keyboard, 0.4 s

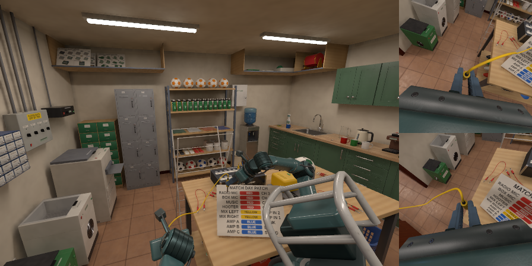R 140 425 729, -57 71 42, 60 0 80, 13. L -118 488 459, -30 67 68, 92 0 40, 13. Base. Camera 862, 0 23 97, 100 1 0

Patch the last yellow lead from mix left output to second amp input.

R> x13 L> x13 B 47 66 -6.4
